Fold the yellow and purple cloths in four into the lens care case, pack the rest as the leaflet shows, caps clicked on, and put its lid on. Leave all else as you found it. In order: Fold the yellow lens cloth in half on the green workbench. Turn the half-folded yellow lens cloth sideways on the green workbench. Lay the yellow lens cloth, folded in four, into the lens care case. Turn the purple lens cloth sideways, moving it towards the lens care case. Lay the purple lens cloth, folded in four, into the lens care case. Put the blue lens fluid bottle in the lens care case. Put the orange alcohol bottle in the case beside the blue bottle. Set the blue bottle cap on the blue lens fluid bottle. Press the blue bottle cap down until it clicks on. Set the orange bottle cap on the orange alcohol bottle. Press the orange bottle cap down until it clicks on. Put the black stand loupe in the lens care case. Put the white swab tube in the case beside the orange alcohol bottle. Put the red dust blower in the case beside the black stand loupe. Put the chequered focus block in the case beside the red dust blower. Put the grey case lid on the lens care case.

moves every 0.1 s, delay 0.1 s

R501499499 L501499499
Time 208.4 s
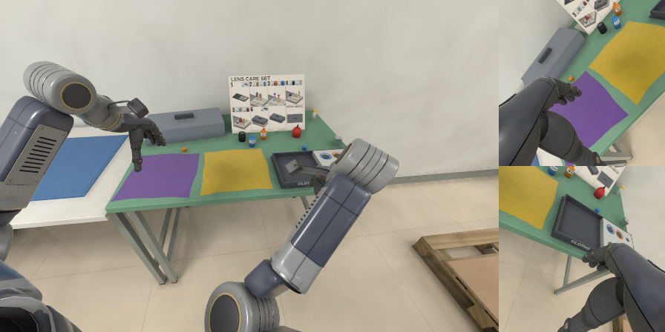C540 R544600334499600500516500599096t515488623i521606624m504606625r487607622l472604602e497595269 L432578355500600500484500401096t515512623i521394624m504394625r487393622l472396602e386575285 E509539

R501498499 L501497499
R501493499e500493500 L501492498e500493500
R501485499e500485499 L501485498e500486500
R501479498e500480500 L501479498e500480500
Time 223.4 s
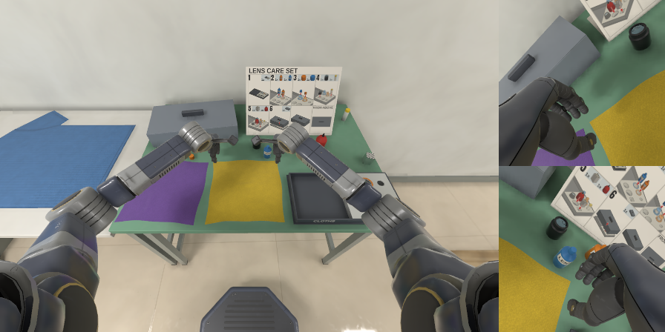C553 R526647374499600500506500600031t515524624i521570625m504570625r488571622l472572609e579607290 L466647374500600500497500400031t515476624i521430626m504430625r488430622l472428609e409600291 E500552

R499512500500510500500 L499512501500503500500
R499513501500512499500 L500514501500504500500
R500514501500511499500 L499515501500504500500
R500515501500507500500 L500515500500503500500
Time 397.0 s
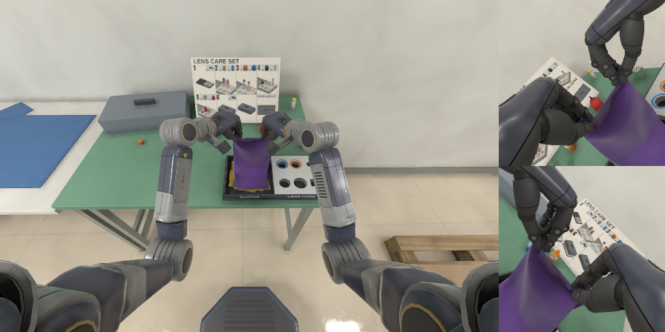C553 R513616370480591535455460580000t513540625i521551626m504552625r488546621l472589609e556626274 L489615370523592532446540426000t516459625i523447627m504449626r488452621l472451609e451626275 E500552

R500512510 L500512510
R500511510 L500512510500500500500
R500511509500500500500 L500511510
R499512509 L499511509500500501500
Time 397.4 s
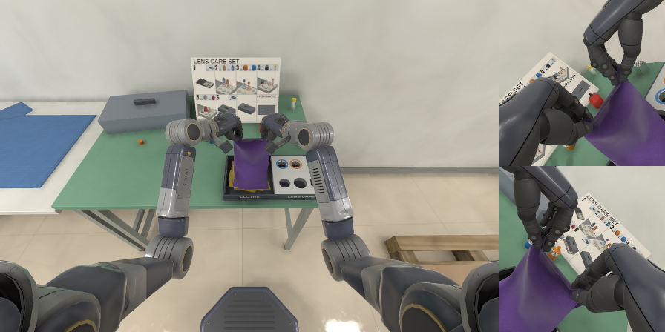C553 R513620374480592534454461580000t513540625i521551626m504552625r488546621l472589609e556626275 L489620374523592532446539425000t516459625i523447627m504449626r488452621l472451609e451625276 E500552

R499512509 L499511509
R500512509500500499500 L500511510500501500500
R500511509499500499500 L500511509500501500500
R500511508 L499511508
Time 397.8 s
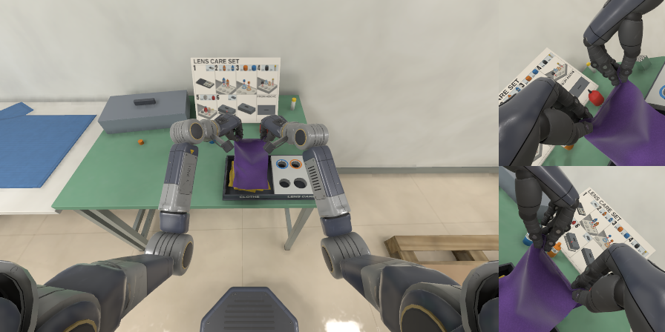C553 R513626379481593533454462581000t513540625i521551626m504552625r488546621l472589609e556625277 L489625379522592531446538425000t516459625i523447627m504449626r488452621l472451609e451624278 E500552

R500509507 L500509507500500500500
R500507505 L500507505
R500504503 L500504503
hold
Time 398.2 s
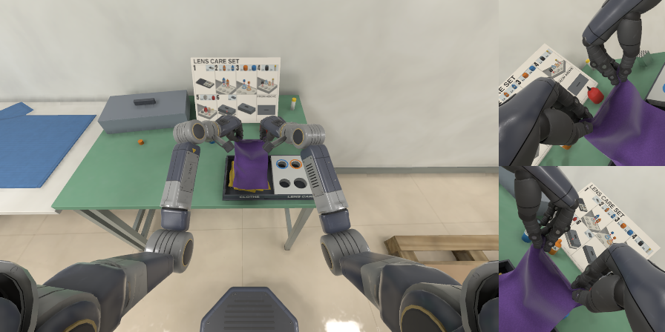C553 R513628382481593533455462581000t513540625i521551626m504552625r488546621l472589609e556624278 L489629382522593530446538425000t516459625i523447627m504449626r488452621l472451609e451624279 E500552

hold
hold
R500502496 L500501496
R499503493500499500500 L499502493
R499503490 L499503490
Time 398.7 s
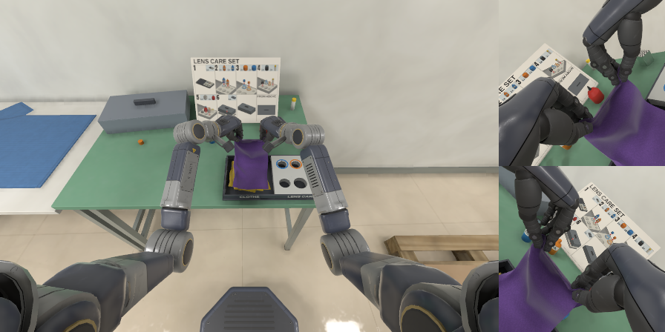C553 R513629382481593533455462581000t513540625i521551626m504552625r488546621l472589609e556624277 L488629382522593531446538425000t516459625i523447627m504449626r488452621l472451609e451624279 E500552

R499504488 L499504488500501501500
R499506486 L499506486
R498507486500499499500 L499506486
R499507486 L499507486
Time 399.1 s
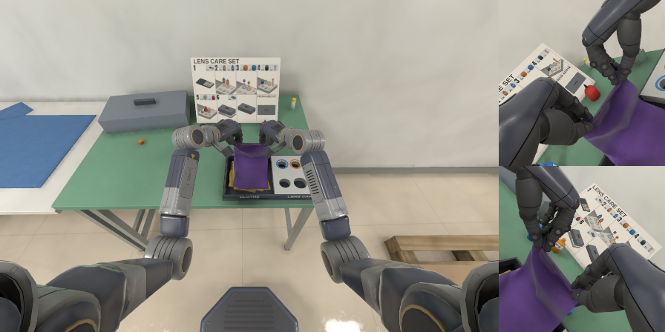C553 R512631377481593533454462580000t513540625i521551626m504552625r488546621l472589609e556627272 L488631377521593530445537425000t516459625i523447627m504449626r488452621l472451609e451627273 E500552

R499507486 L499507486
R499507486 L499507486
R500508486 L500508487
R501509487 L500508487
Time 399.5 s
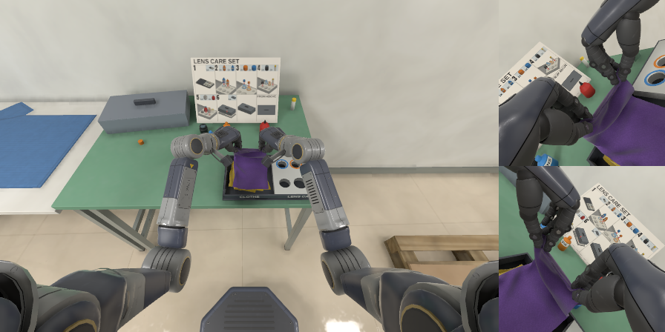C553 R512633372481593533454462580000t513540625i521551626m504552625r488546621l472589609e556629268 L487633372521593530445537425000t516459625i523447627m504449626r488452621l472451609e450629269 E500552

R500509487 L500509487
R500509487501500500500 L500509488
R500510488 L500510488500501499500
R500510488 L500510487501501499500
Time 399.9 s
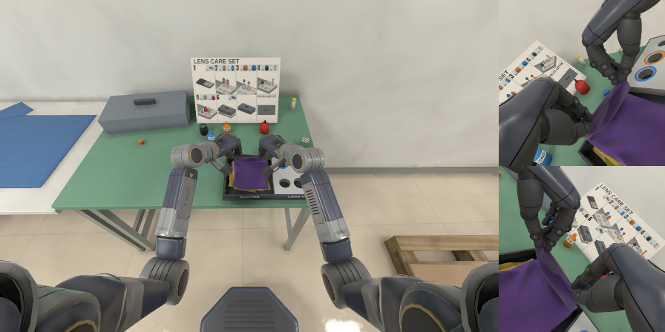C553 R512637366481592533454462580000t513540625i521551626m504552625r488546621l472589609e555632261 L488638366522593530445537425000t516459625i523447627m504449626r488452621l472451609e449631262 E500552

R500510488500499501500 L499510487
R501510488 L500510488
R501511487501500500500 L500509488
R501511487501500500500 L500510488501500499500
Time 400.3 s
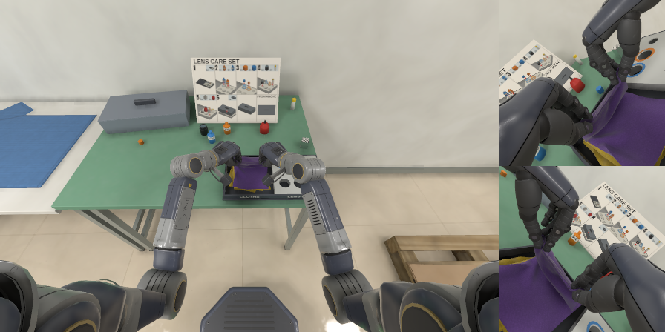C553 R512641362480592533454461580000t513540625i521551626m504552625r488546621l472589609e555633256 L488641362522592531445538426000t516459625i523447627m504449626r488452621l472451609e449633258 E500552

R500510488 L499510488
R500510488501499500500 L499510488
R501510488 L500510488501500499500
R501510488501500501500 L500510488
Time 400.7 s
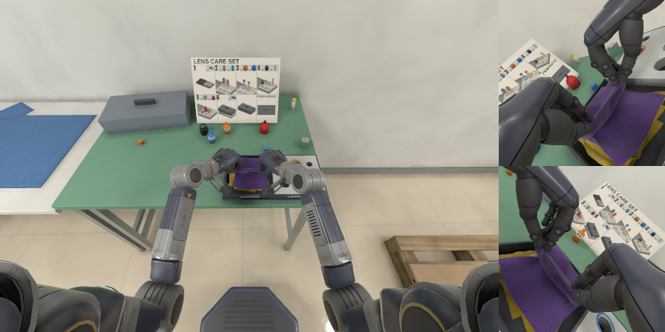C553 R512646357480592534454460579000t513540625i521551626m504552625r488546621l472589609e554634249 L487645357523592532446539426000t516459625i523447627m504449626r488452621l472451609e448634252 E500552

R500510488501500501500 L499510488501500500500
R501510489 L499509489502500500500
R501509490501500500500 L500509489
R501507492 L500507491501501499500
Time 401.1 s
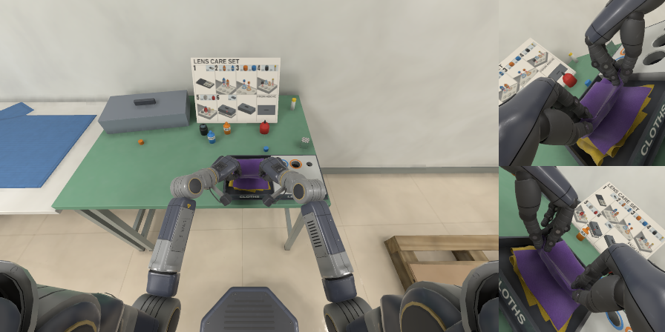C553 R512650353479591535454459579000t513540625i521551626m504552625r488546621l472589609e553635243 L487650353524591533446541426000t516459625i523447627m504449626r488452621l472451609e447635245 E500552

R501506494501500500500 L500505494
R501503496 L499503497
L499502498
hold
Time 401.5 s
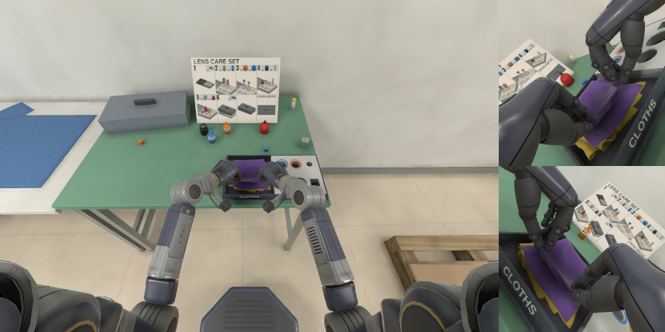C553 R512652351479591537454458578000t513540625i521551626m504552625r488546621l472589609e553635239 L488652351525591534446542427000t516459625i523447627m504449626r488452621l472451609e447635242 E500552

R500501499
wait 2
R501501498 L500501498
R501503498501500501500 L500502498
R501503498t503514495i499492497m500497499r500501500l500497501 L500503498501500499500t500486495i498510496m500503498r500498500l500499500
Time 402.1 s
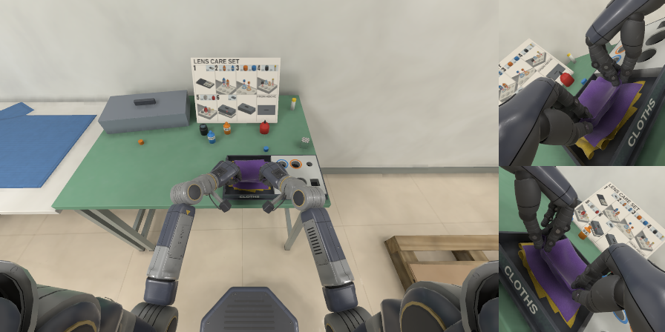C553 R512652350479590537455457578000t513540625i521551626m504552625r488546621l472589609e553635239 L487652350525591534446542427000t516459625i523447627m504449626r488452621l472451609e447635242 E500552

R500502498t502508497i500496498m500498499r500504501l499484503 L500503497t500492497i498506498m500501499r500497501l500497500
R500502498501500501500t502499499i500505500m500504500r500510502l500475501 L499502497501500500500t499502499i499495500m500495499r500491501l499489501
R500502497t502501499i500506501m500501500r500504500l501476499 L499501498502500500500t499501499i499499499m500499499r500496501l500495500
Rt502497499i500510500m500506500r500508500l501489498 L500501498501499499500t499506499i499494499m500493500r500493500l500495499
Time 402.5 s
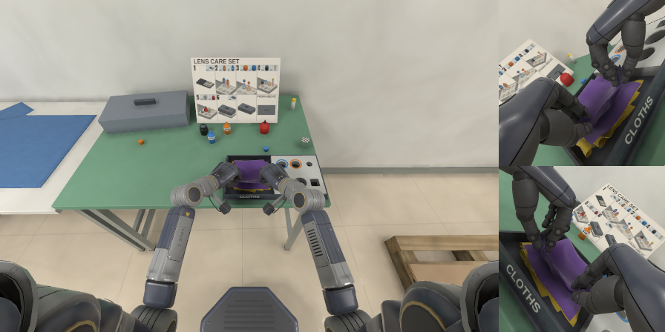C553 R512653350478590538455456578000t513538625i521551626m504554625r488552622l471568612e553635238 L487653350525590535446543428000t516460624i522444627m504447625r488447621l472445610e446635241 E500552

R500500498501500500500t502500500i500508499m500501500r500502500l501493498 L501501497501500499500t499503500i499500498m500498500r500498500
R500500497t501495500i500509498m500505500r500507500l501500499 L501500497501500499500t500505500i500496499m500495500r500495500l500494500
R499500497501500501500t500498500i500502499m500502500r500503500l500500499 L500499497i500499500
R499499498t500493500i500505500m500507500r500508500l500507500 Lt500507500i500493500m500493500r500492500l500492500
